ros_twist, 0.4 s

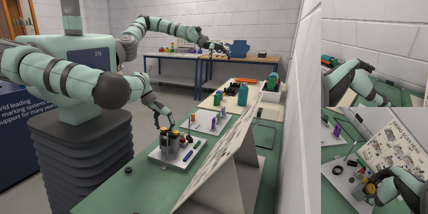R 318 115 108, 0 0 -100, 100 4 0, 35, tips 11 16 104, 20 64 105, 5 63 105. L 408 514 340, 49 -59 -64, -77 -64 0, 81, tips 13 9 104, 18 -86 105, 4 -88 105. Base. Camera 682 -500 469, -49 80 -36, 86 52 -2

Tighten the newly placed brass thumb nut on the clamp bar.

right_twist: {linear: {x: -0.003, y: -0.002, z: -0.002}, angular: {x: -0.01, y: 0.00, z: 1.05}}
right_gripper: {position: 0.036}
right_thumb: {thumb_x: 0.001, thumb_y: 0.003, thumb_z: 0.000}
right_index: {index_x: 0.000, index_y: 0.000, index_z: 0.000}
right_middle: {middle_x: 0.001, middle_y: -0.004, middle_z: 0.000}
left_twist: {linear: {x: 0.000, y: 0.000, z: 0.000}, angular: {x: 0.00, y: 0.00, z: 0.00}}
left_gripper: {position: 0.081}
left_thumb: {thumb_x: 0.000, thumb_y: 0.000, thumb_z: 0.000}
left_index: {index_x: 0.000, index_y: 0.000, index_z: 0.000}
left_middle: {middle_x: 0.000, middle_y: 0.000, middle_z: 0.000}
cmd_vel: {linear: {x: 0.000, y: 0.000}, angular: {z: 0.000}}
